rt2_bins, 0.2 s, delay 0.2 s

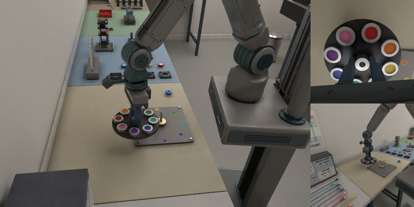R 473 214 952, 0 1 -100, 36 -93 -1, 28. Base. Camera 414 880 1490, 0 -81 -58, -100 -3 5

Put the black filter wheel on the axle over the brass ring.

0 103 103 130 129 127 137 255 128 128 128
